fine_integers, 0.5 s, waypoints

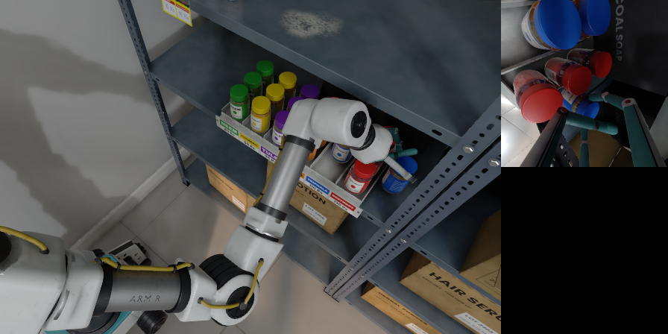R 736 -521 892, 54 -40 -74, 43 -63 65, 65, tips 0 54 154, 15 8 200, -40 23 200. Base. Camera 182 -520 1573, 40 33 -85, 63 -77 0
73568,-52068,89198,23383,8241,5366,6537,0,5362,15399,1505,832,19993,-4032,2304,19970,0,0,0

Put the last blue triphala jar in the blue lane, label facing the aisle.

60741,-51244,89803,22879,8342,5732,5027,0,5367,15389,163,894,19640,-2607,1867,19769,7,-1,-1
